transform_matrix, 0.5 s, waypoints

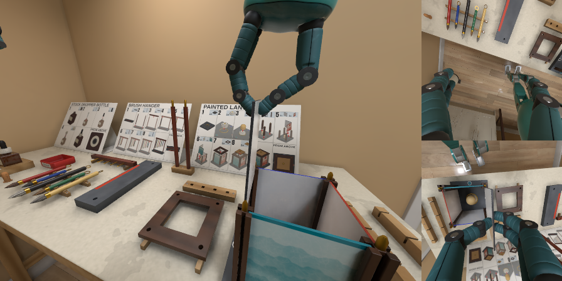R 397 -42 282, 4 16 -99, 30 94 16, 0, tips 0 -6 142, 12 8 145, -12 8 145. L 415 419 377, -1 0 -100, 1 -100 0, 126, tips 0 75 145, 12 -74 147, -12 -74 147. Base. Camera 201 7 291, 95 7 -29, 8 -100 0
right matrix: -0.954 0.297 0.037 0.397 0.299 0.941 0.157 -0.042 0.012 0.161 -0.987 0.282; gripper: 0.000; thumb: 0.000 -0.006 0.142; index: 0.012 0.008 0.145; middle: -0.012 0.008 0.145
left matrix: 1.000 0.011 -0.010 0.415 0.011 -1.000 0.003 0.419 -0.010 -0.003 -1.000 0.377; gripper: 0.126; thumb: 0.000 0.075 0.145; index: 0.012 -0.074 0.147; middle: -0.012 -0.074 0.147
base: 0.000 0.000 0.000

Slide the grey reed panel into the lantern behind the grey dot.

right matrix: -0.957 0.289 0.034 0.397 0.290 0.944 0.157 -0.043 0.013 0.160 -0.987 0.182; thumb: 0.000 0.016 0.128; index: 0.012 -0.010 0.136; middle: -0.012 -0.012 0.134
left matrix: 1.000 0.011 -0.011 0.415 0.011 -1.000 0.003 0.419 -0.010 -0.003 -1.000 0.376
